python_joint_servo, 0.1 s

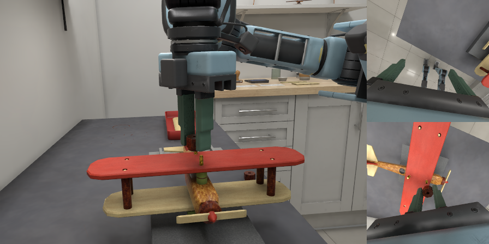R joints 134 25 -86 86 -81 100 -133, 555 -113 171, 1 0 -100, -26 96 -1, 25. L joints 145 42 -90 113 -68 97 -108, 445 169 202, 0 0 -100, 0 -100 0, 110. Torso joints 324. Base. Camera 713 254 288, -35 -91 -22, -93 36 -3
right.servo_j([2.340, 0.434, -1.497, 1.494, -1.407, 1.742, -2.330])
right.gripper.move(0.025)
left.servo_j([2.535, 0.724, -1.569, 1.964, -1.194, 1.697, -1.877])
left.gripper.move(0.110)
torso.move(0.324)
base.move(0.000, 0.000, 0.000)

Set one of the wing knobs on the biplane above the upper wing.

right.servo_j([2.335, 0.459, -1.494, 1.548, -1.405, 1.737, -2.299])
right.gripper.move(0.019)
